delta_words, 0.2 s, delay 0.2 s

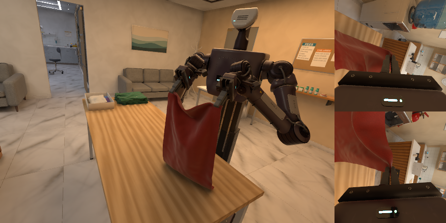R 44 179 715, -51 62 -60, -40 -79 -47, 4. L 210 179 574, -51 62 -60, -41 -78 -47, 4. Base. Camera 1423, 4 36 93, 99 -11 0

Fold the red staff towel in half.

R up 38 away 1 tipaway 0 close 3 L up 38 near 1 tipaway 0 close 3 B500500500
